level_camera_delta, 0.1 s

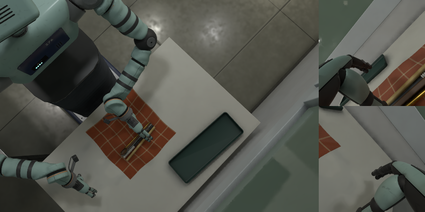R -307 1359 -157, 0 100 0, 69 0 -72, 81, tips 13 -11 103, 17 88 105, 3 90 105. L -73 1373 62, 32 91 -28, -68 42 60, 81, tips 13 10 103, 18 -89 104, 4 -89 105. Base. Camera 1451, 0 99 13, 100 0 0

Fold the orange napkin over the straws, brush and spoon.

R506500502500502500500t500502501i501500500m500500500 L506500500501497502500t500498501i499500500m500500500
